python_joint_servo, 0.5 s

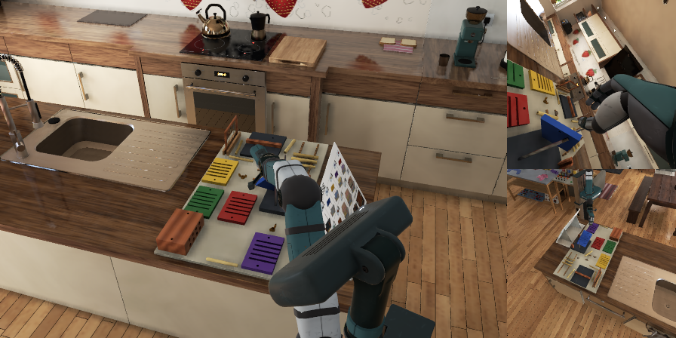R joints 50 36 86 -11 -22, 551 -575 268, 18 -56 -81, 77 -43 47, 28, tips 15 25 124, 21 68 125, 4 69 125. Torso joints 720. Base. Camera -142 573 1227, 43 -68 -59, -85 -52 -2
arm.servo_j([0.865, 0.637, 1.495, -0.193, -0.392])
arm.gripper.move(0.028)
arm.move_thumb(0.015, 0.025, 0.124)
arm.move_index(0.021, 0.068, 0.125)
arm.move_middle(0.004, 0.069, 0.125)
torso.move(0.720)
base.move(0.000, 0.000, 0.000)

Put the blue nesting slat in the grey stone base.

arm.servo_j([0.870, 0.722, 1.472, -0.255, -0.398])
